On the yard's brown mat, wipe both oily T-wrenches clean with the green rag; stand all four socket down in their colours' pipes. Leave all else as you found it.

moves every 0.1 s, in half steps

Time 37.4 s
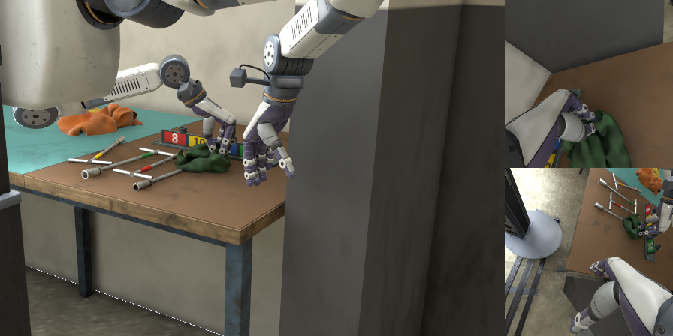C517 R512587516525592470445539574096t515488623i521606624m504606625r487607622l472604602e539492448 L486602604500600500401500484000t515462625i524450626m504452626r488454621l473451609e382571592

L504416484500498500500
L508404477500496500500
L512408468
L519426449500496502500
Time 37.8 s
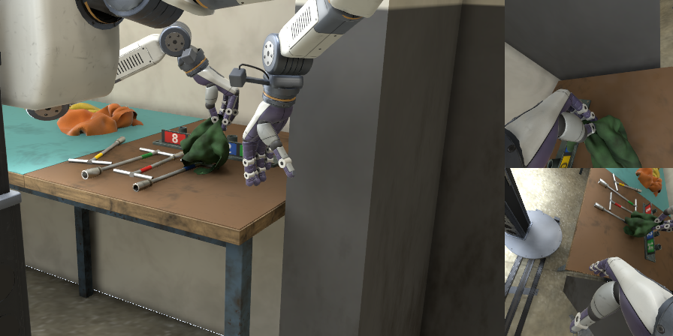C517 R512587516525592470445539573096t515488623i521606624m504606625r487607622l472604602e539492448 L487583600500600501402500481000t515462625i524450626m504452626r488453621l473451609e388567595

L528446431500492500500
L532470415500490500500
L533496411500490500500
L532526415498492500500e535512461
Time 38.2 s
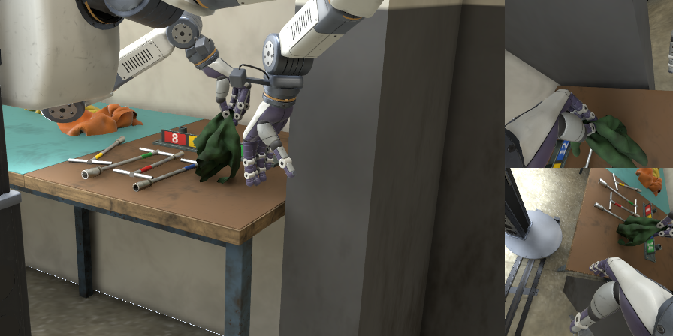C517 R512587516525592470445539573096t515488623i521606624m504606625r487607622l472604602e539492448 L495577580500600500403500474000t515462625i524450626m504452626r488453621l473451609e398567590

L528550429498494500500e518506480
L520574447500496500500e502512484
L513586466500496500500e489524477
L508584477e486526474
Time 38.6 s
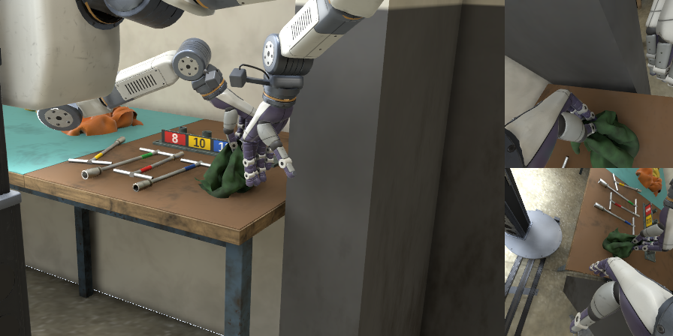C517 R512587516525592470445539573096t515488623i521606624m504606625r487607622l472604602e539492448 L499593570500600500404500471000t515462625i524450626m504452626r488453621l473451609e400570585

L506570485
L502550492
L499534498
L498518501
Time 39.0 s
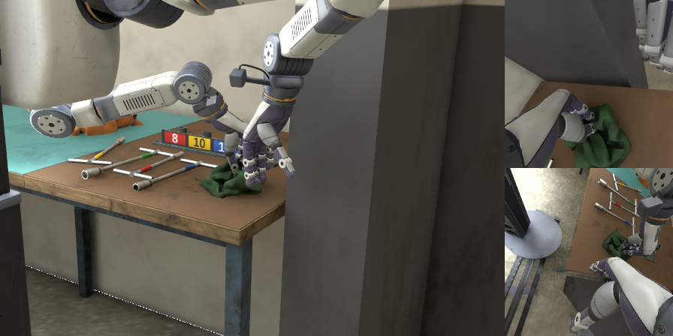C517 R512587516525592470445539574096t515488623i521606624m504606625r487607622l472604602e539492448 L499602568500600500404500471000t515462625i524450626m504452626r488453621l473451609e397573581

hold
L500500500500498500500
hold
hold
L500498502r500499500l499499500
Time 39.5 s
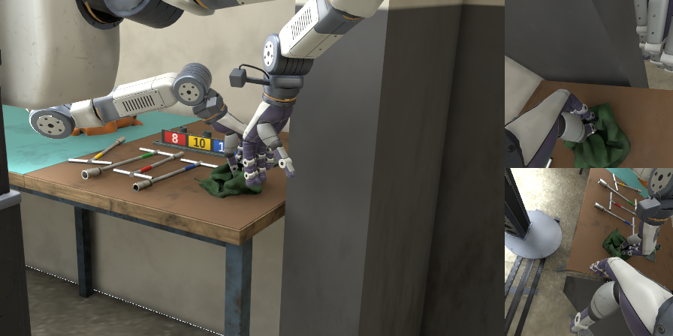C517 R512587516525592470445539574096t515488623i521606624m504606625r487607622l472604602e539492448 L499603568500600500405500470000t515462625i524450626m504452626r488453621l473451609e397574581

Lt501488495i497504498m500497499r499490502l497492502
L502496500t500511500i499484502m500478502r498476503l498480503
L502494500t500527500i500466501m500468501r498467501l499470501
L500484500t501530500i500466500m501474500r500473498l502472498
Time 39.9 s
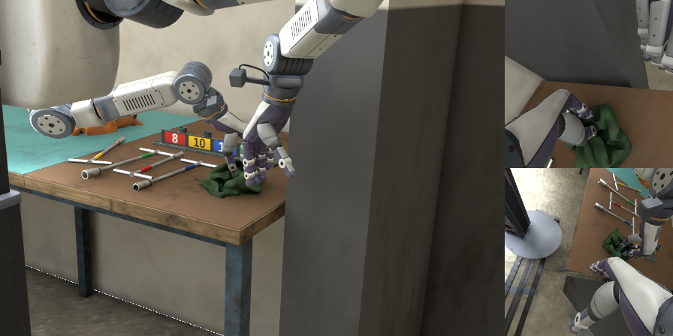C517 R512587516525592470445539574096t515488623i521606624m504606625r487607622l472604602e539492448 L499602569500600500405500470022t515472625i522437629m504432627r486431624l470432612e397574581

L500472500t500520499i499479497r502485498
L500456500t500507499m500493498r502494499l502491498
L500446500m500496499l501497499e516474527
L500444498e517464537
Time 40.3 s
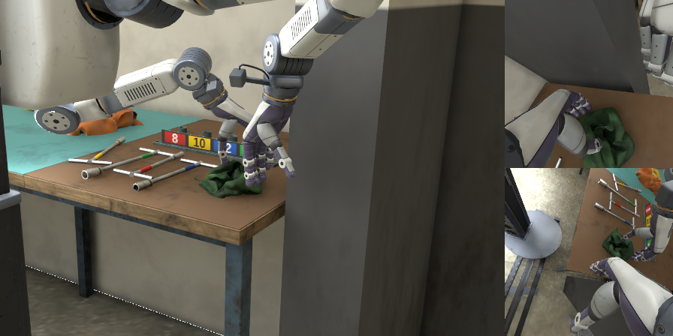C517 R512587516525592470445539574096t515488623i521606624m504606625r487607622l472604602e539492448 L499595569500600500405500470059t515491624i521416626m504418625r487416622l472414609e400571584

L500450500e515470529
L500462500
L500472500
hold
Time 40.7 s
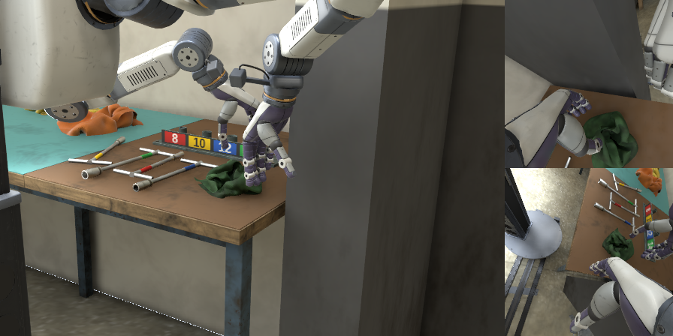C517 R512587516525592470445539574096t515488623i521606624m504606625r487607622l472604602e539492448 L499585569500600500405500470060t515491624i521416626m504416625r488415622l473413609e402566588

L500496500
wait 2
Lt500501501i499499500
Lt500505501i498494501m500510497r500506498l500501500
Lt500512501i496486500m500529481r500525489l502517500
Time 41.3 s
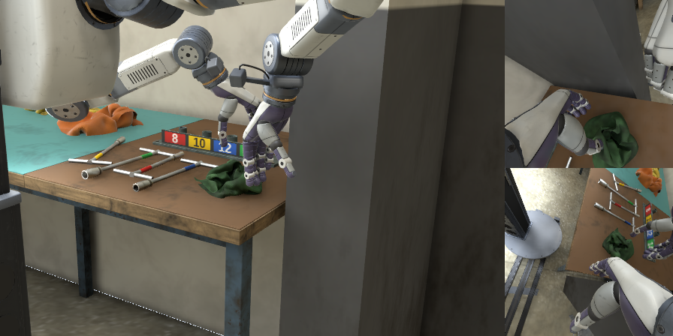C517 R512587516525592470445539574096t515488623i521606624m504606625r487607622l472604602e539492448 L499584569500600500405500470062t515494625i520411626m504423623r488420621l473415609e403566588

Lt500517499i495483498m501535463r502542467l506541486
Lt500516498i496486497m502526461r503535453l506545462
Lm501511473r502516461l503527454
Lm501504489r501503478l501506470
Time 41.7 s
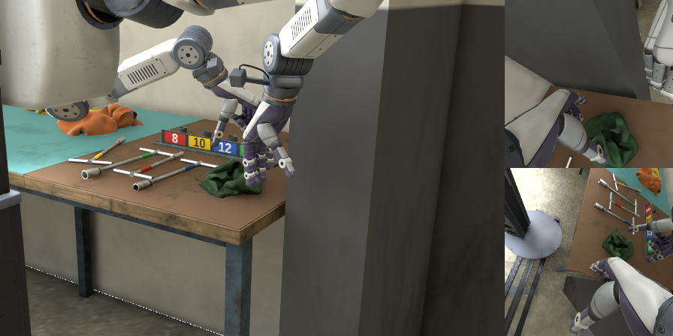C517 R512587516525592470445539574096t515488623i521606624m504606625r487607622l472604602e539492448 L499584569500600500405500470071t515511623i515395624m506455582r490460575l479463573e403566588

Lm500502493r500500493l500498487
Lm500500495r500500497
Lr500500498l500499497
hold
hold
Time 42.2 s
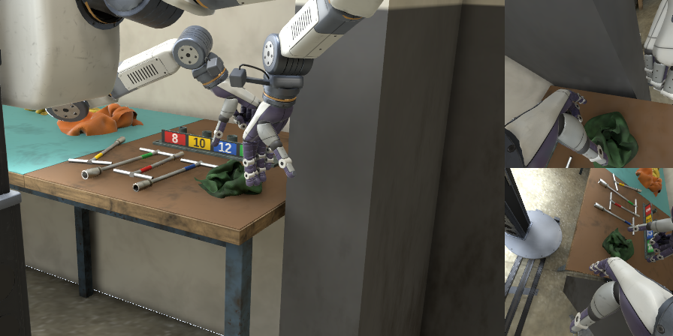C517 R512587516525592470445539574096t515488623i521606624m504606625r487607622l472604602e539492448 L499584569500600500405500470072t515513623i515394624m506456574r490460566l478461560e403566588

hold
hold
L481502512500504500500t500491501i500516501
L459506525500506500500t500488502i500518498
L436510539500508500500t500487501i500515494
